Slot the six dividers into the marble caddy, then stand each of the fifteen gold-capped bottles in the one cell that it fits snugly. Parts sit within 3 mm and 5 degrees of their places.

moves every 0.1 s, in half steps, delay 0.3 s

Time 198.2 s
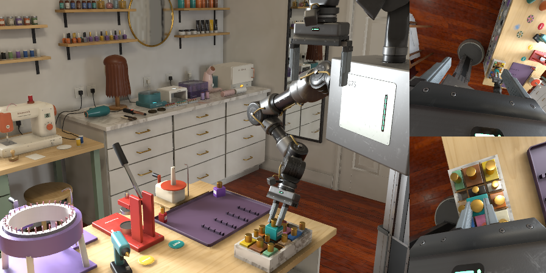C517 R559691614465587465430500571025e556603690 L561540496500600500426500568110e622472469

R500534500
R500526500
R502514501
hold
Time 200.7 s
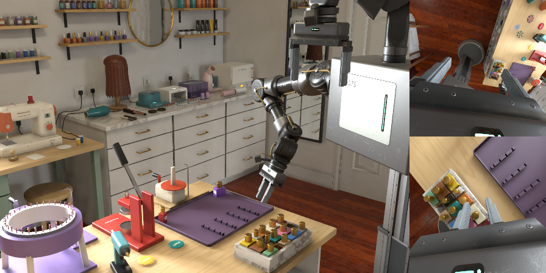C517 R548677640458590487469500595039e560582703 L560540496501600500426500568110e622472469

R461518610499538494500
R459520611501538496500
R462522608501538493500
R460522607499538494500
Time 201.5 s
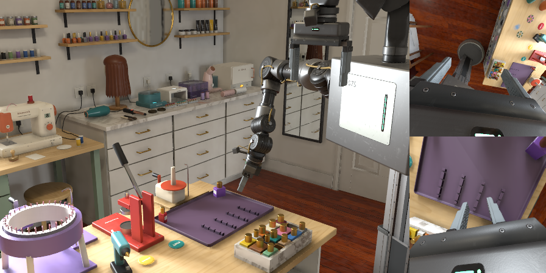C517 R532684685464593507522501598040e569563710 L560540496500600500426500568110e622472469

R463522606499538494500
R464520602498538496500
R464520599498540496500
R467518592498540496500
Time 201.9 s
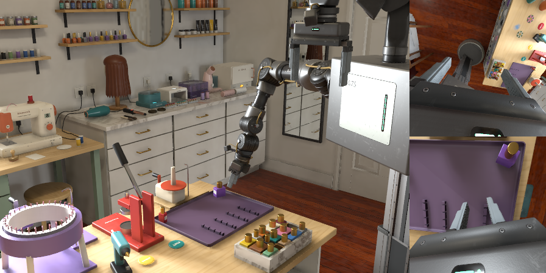C517 R524690707471594515547500588040e567565709 L560540496500600500426500568110e622472469

R469514586498538496500e464536478
R473512576497538497500
R475506562497536497500
R486504546498530496500
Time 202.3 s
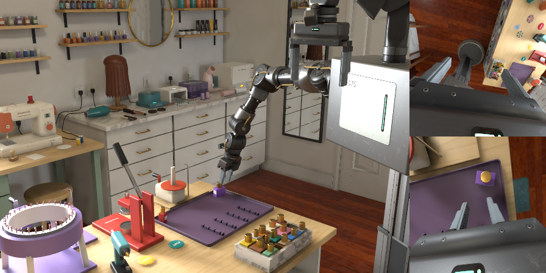C517 R517694727479596520570500571040e562571706 L560540496500600500426500568110e622472469

R493502528500522497500
R498500512500514500500
hold
R500498500500502500500
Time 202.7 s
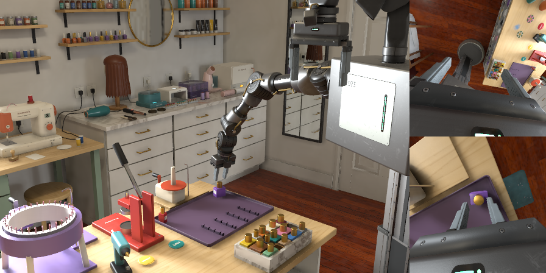C517 R513695739486597522585500553040e555578701 L560540496501600500426500568110e622472469

hold
hold
R498520499
R498540499
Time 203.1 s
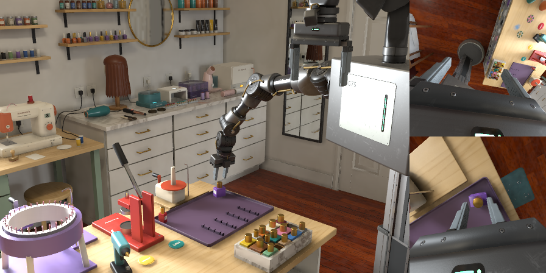C517 R513695740487597522587500549040e555579700 L561540496500600500426500568110e622472469

R500546497
R500538500
R500524500
R500512500
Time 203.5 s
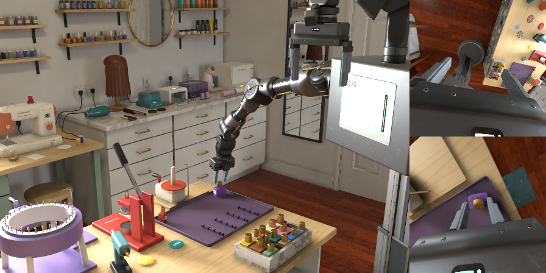C517 R513700740487597522587500549040e553583698 L561540496501600500426500568110e622472469

hold
hold
R500500500
R500500500500500500460
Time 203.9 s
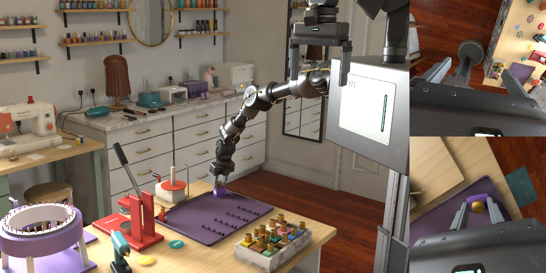C517 R513705740487597522587500549040e552589695 L560540496501600500426500568110e622472469

hold
hold
hold
hold
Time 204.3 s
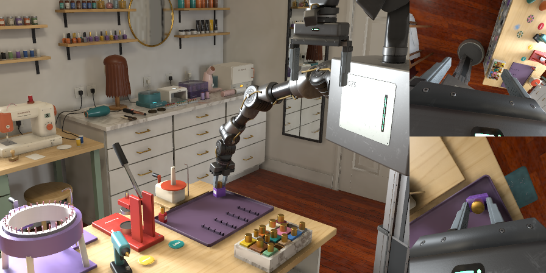C517 R513705740487597522587500549030e552589695 L560540496501600500426500568110e622472469

hold
R500486500
R500466500
R503444497500504500500
R509428489500510500500
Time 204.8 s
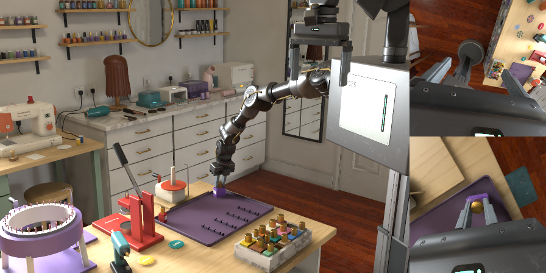C517 R513705740487597522587500549025e552589695 L560540496501600500426500568110e622472469

R520424472500518500500
R534432451500526500500
R548444431498530499500
R556456417498532499500
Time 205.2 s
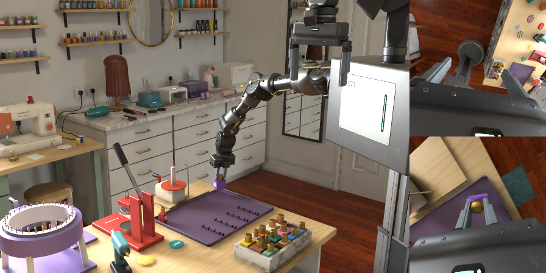C517 R514693738488597523589500545025e555578701 L560540496501600500426501568110e622472469

R560466410498532499500
R562474406500530500500
R565480403500530500500
R565484403498528499500
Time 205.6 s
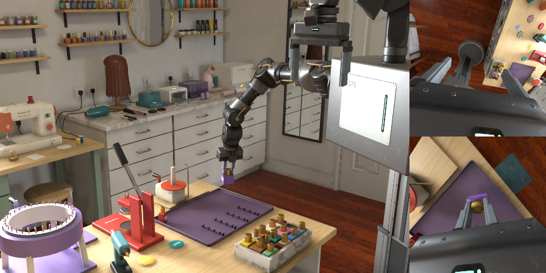C517 R524682724493597525597500526025e564565708 L561540496501600500426501568110e622472469

R565486403498528499500
R565488403498528499500
R566490402498528499500
R565492403500528497500
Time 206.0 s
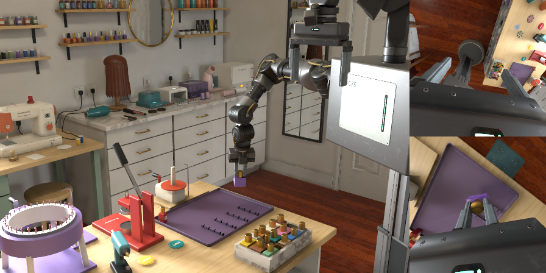C517 R536678705498597526600501506025e568561709 L560540496501600500426501568110e622472469

R565494403500526497500
R563494402500526500500
R565494403500528500500e438544463
R565496403501530498500
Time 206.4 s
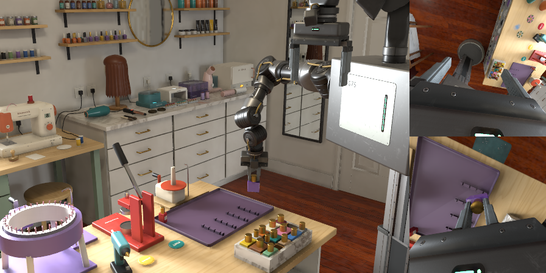C517 R550676685503597525599500486025e565564708 L561540496501600500426501568110e622472469

R562498404501530498500
R566502402500530497500e404568412
R565504401498532499500e391562384
R562506404500534500500e386560354
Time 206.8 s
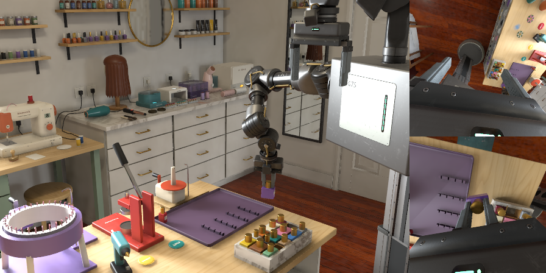C517 R563675665508597524594501467025e553573701 L561540496501600500426501568110e622472469

R555512416501534498500e412560360
R545518431501532498500e450556393
R531530455500526500500e485544445
R516542480500516500500e507532488
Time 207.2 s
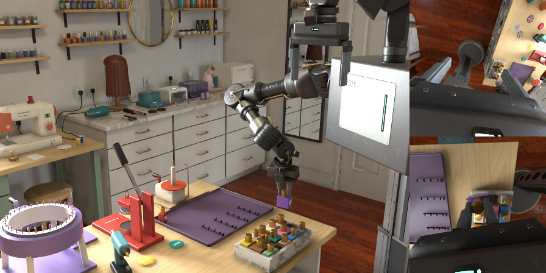C517 R575676646513597522585500447025e532586678 L560540496501600500426501568110e622472469

R507550495498508499500e523526519
R502548501e529522528
R499536502e524516522
hold
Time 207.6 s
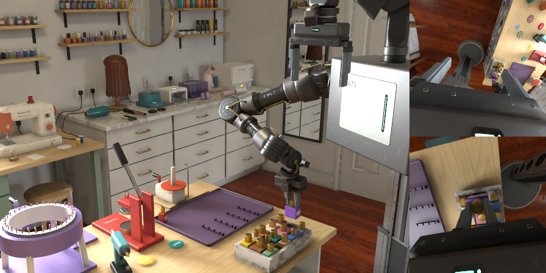C517 R581683637517596520576500435025e526596663 L561540496501600500426500568110e622472469

R500502497
hold
hold
R502508501
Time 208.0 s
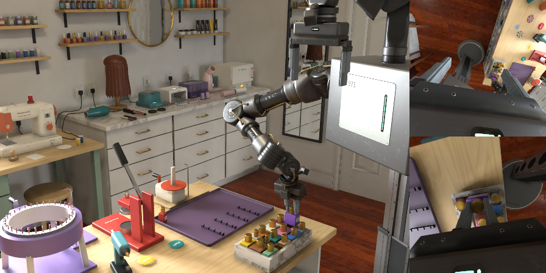C517 R581689638517597519575500434025e530600667 L560540496501600500426501568110e622472469

R502518501
R500528500
R500532500
R501536498
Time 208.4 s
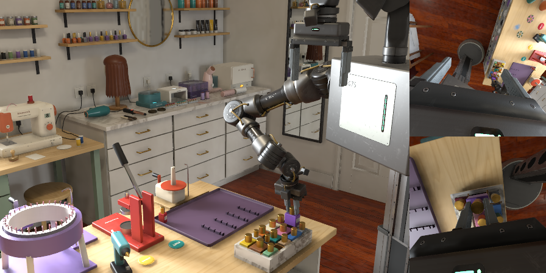C517 R581690638517597519576500434025e530600667 L560540496501600500426500568110e622472469

R501538498
R500534500
R500526500
hold
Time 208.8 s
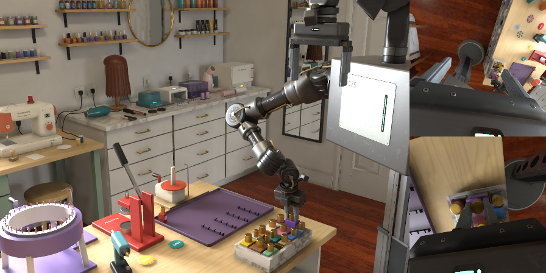C517 R581697638517597520576500435025e533603668 L560540496501600500426500568110e622472469

R500504500
hold
hold
hold
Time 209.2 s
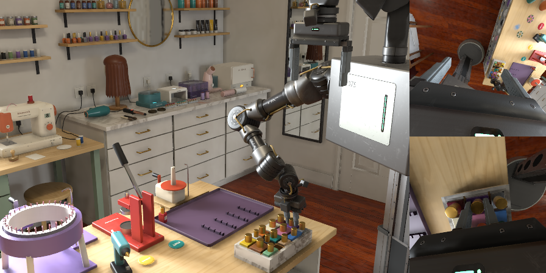C517 R581702638517597519576500435025e535605669 L560540496501600500426500568110e622472469

R500500500500500500510
R500500500500500500508
hold
hold
R500486500
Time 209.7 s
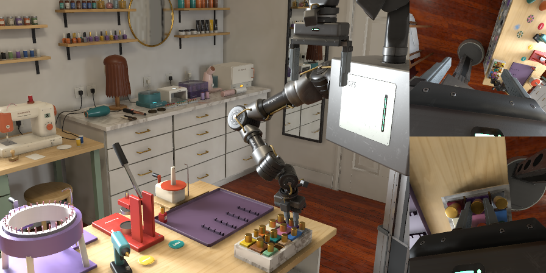C517 R581702638517597519576500434030e535605669 L560540496501600500426500568110e622472469

R500464500
R500440500502498501500
R497420500502494501500
R485416503501486498500e460458476
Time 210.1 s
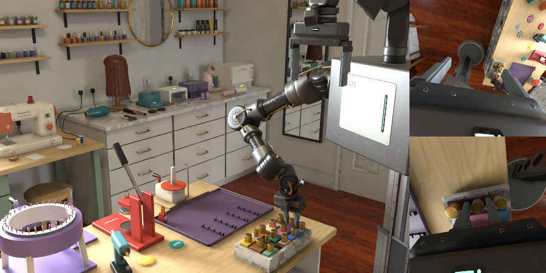C517 R581701638517597519575500434033e535605669 L560540496501600500426500568110e622472469

R467426509501476498500e453442472
R444442519504468498500e458430485
R422456524504464498500e477426512
R403472528504462498500e494430533
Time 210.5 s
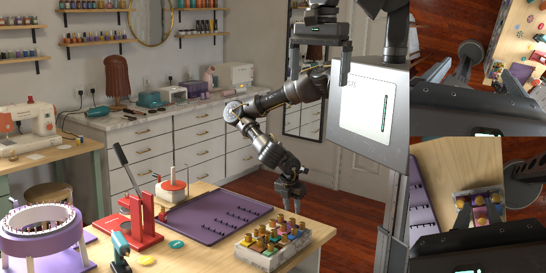C517 R580686638516597520578500438033e529599667 L561540496501600500426500568110e622472469

R392484532503460500500
R387492532503460500500
R384498533503460500500
R382502531504462501500
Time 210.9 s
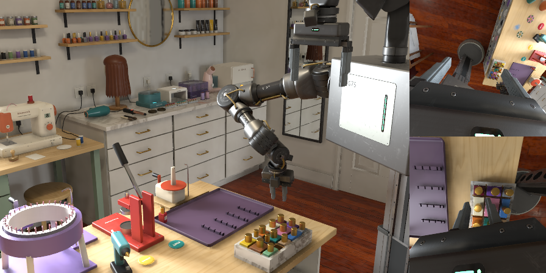C517 R565677642512596525591500459033e524584669 L560540496501600500426500568110e622472469

R384504530504464501500
R384508530504464501500e502480510
R384510533503464500500e501480506
R384512533502466501500
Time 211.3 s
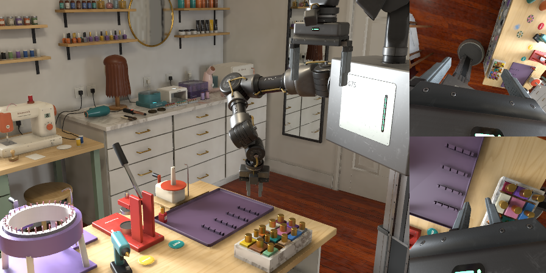C517 R542676649505596529599500485033e527575677 L561540496500600500426500568110e622472469

R384512530503466503500
R385514528503464503500
R385514528503464503500
R384514530503464503500
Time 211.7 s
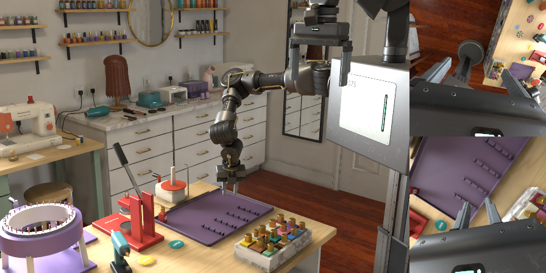C517 R518678655498595531600499510033e528572678 L560540496500600500426500568110e622472469

R385514528503464503500e483502476
R385514528502462504500e481504472
R384514530502462504500
R388512528503460503500e487526472
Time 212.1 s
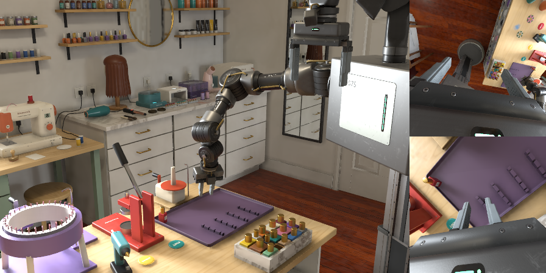C517 R494681661489594532594499534033e526572675 L560540496500600500426500568110e622472469

R393512524503458503500e485528465
R406510522502460504500
R415508516502462504500
R440506511502468504500e495528481
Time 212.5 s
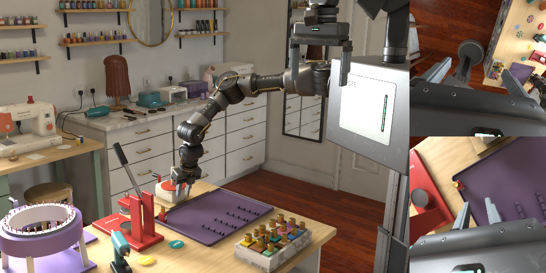C517 R470683668480594529582500557033e522575669 L560540496500600500426500568110e622472469

R463504504502474504500
R485502503500484503500
hold
hold
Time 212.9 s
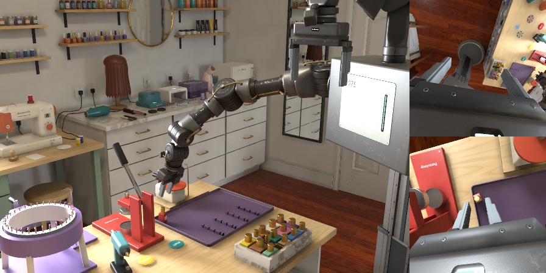C517 R453685671472593524564500577033e519580662 L560540496501600500426500568110e622472469

hold
hold
hold
hold
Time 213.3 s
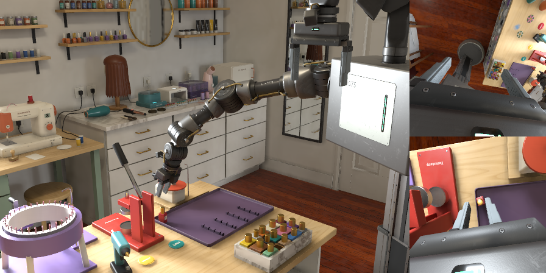C517 R451685672469593522559500581033e520581663 L561540496500600500426500568110e622472469

R502510501e500510500 L502510501e503508500
R502526501e500528500 L500526500e503524500
R501542498e500542497 L501542498e503540497
R498544499e498544499 L498544499e501544498
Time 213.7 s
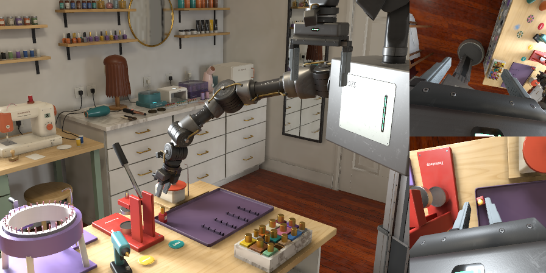C517 R451685672469593522559500581033e520581663 L560540496501600500426500568110e622472469

R498538499e499538502 L498538499e503540503
R500520500e500522503 L500522500e503524503
hold
hold
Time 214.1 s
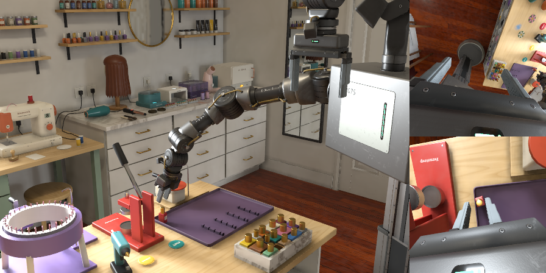C517 R451692672469593522559500581033e520588662 L561548496500600500426500568110e622479468

hold
hold
L498500499
R500508500
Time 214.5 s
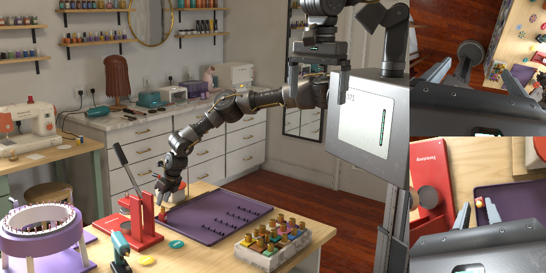C517 R451695672469593522559500581033e520591663 L561550496500600500426500568110e622482469

R500524503
R500540503501500498500
R500542503
R500536500
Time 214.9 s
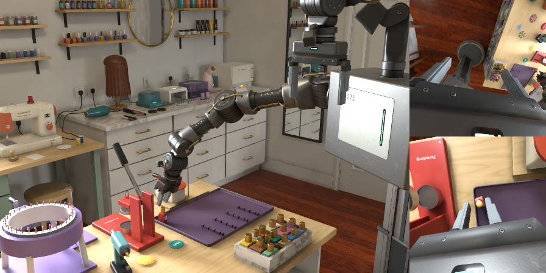C517 R451696672469593522559500581033e520591662 L560550496501600500426500568110e622482469

R500522500
R500512500
hold
hold
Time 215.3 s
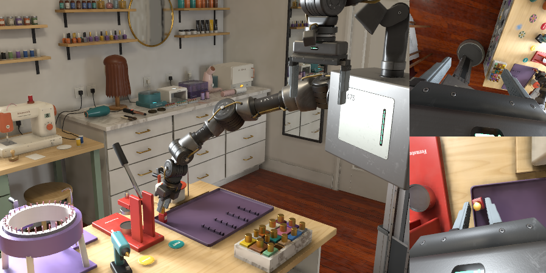C517 R451703672470593522559500581033e520598657 L560550496501600500426500568110e622482469

R500500500500500500467
hold
hold
hold
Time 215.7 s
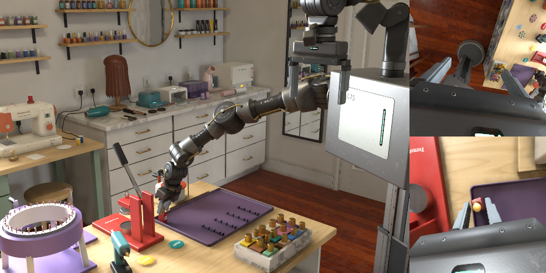C517 R451705672470593522559500581033e520600656 L561550496501600500426500568110e622482469

hold
hold
R501498498
R501482498
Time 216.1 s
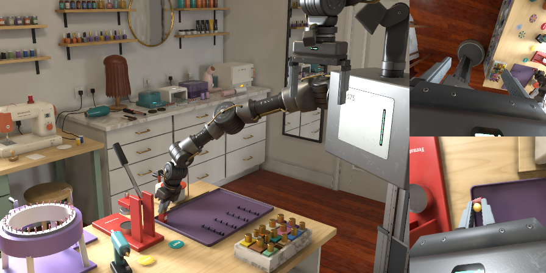C517 R451705672470593522559500581017e520600656 L560550496501600500426500568110e622482469

R500460500
R503434497
R510416488500502500500
R524414470
R538420453500504500500
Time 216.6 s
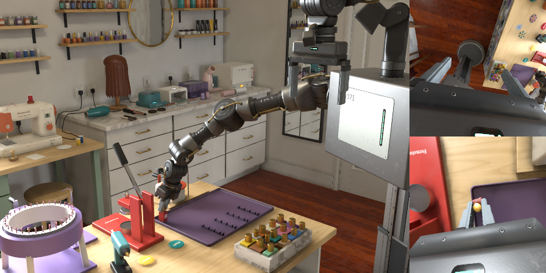C517 R451701672470593522559500581017e520597659 L560550496501600500426501568110e622482469

R554436436500504500500
R565450426501504498500e507458521
R575462419501504498500e501466508
R581472421500506497500
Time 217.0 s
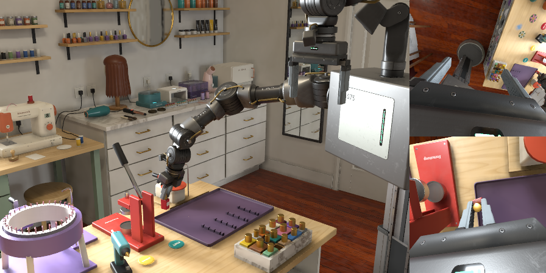C517 R455685667469592523560500580017e522582669 L561550496501600500426501568110e622482469

R584480424
R587486424498504499500
R591490425500504500500
R593494429501504498500
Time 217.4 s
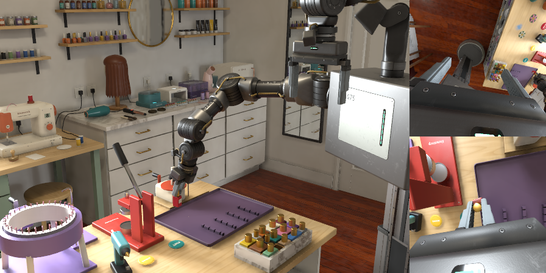C517 R470676652470592524562500578017e523575672 L560550496501600500426501568110e622482469

R593496429501504498500e469498447
R595496430501504498500e461488425
R598498432501504498500e454480407
R598500435500506497500e458484392
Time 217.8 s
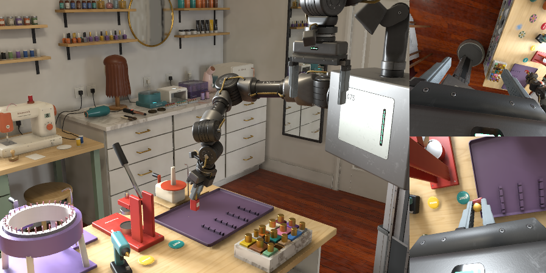C517 R488674637470592525564500577017e520576669 L561550496501600500426501568110e622482469

R600502439e462484372
R603504442501504498500e463486345
R604506445501504498500e476496329
R605506446501506498500e494508313
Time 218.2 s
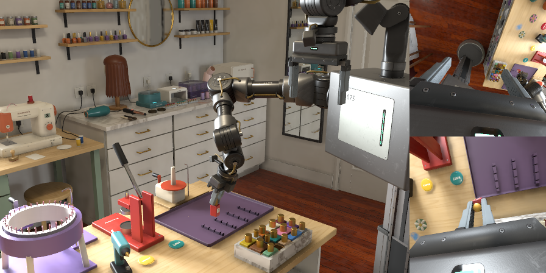C517 R507673623471592525566500575017e512573651 L560550496501600500426501568110e622482469

R608510448501506498500e513524308 Le503500497
R609512454e535534303
R609520457501504498500e559548309
R608528461501506498500e578560324
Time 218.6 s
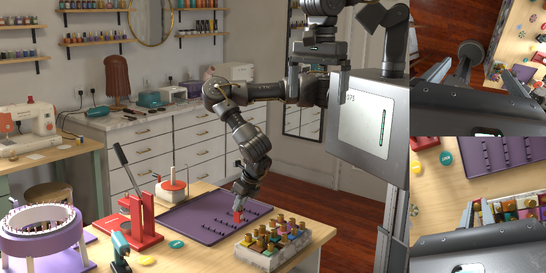C517 R528674611472593526569500573017e507572618 L560550496501600500426501568110e623482470

R592536471500506500500
R572544481500504500500
R545548492500504500500e534572476
R521546496e511556509
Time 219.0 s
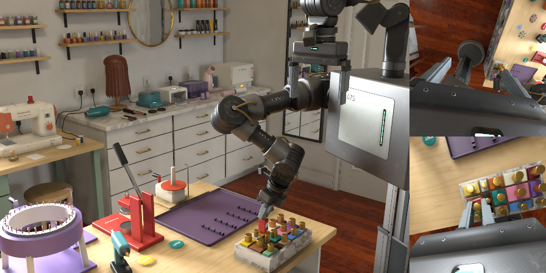C517 R550678603473592527571500571017e518581580 L561550496501600500426501568110e622482469

R506532499e499534517
hold
R500502500
hold
